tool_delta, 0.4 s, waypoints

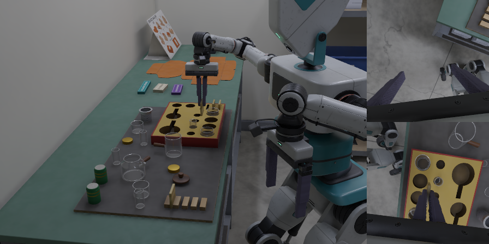R 55 656 1633, -2 100 -9, -99 0 16, 7. L 231 613 886, 0 100 0, -31 0 95, 128. Base. Camera 802, -1 41 91, 100 3 0

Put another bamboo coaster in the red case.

R354499495500499501497 L500500500500500500500 B500500500
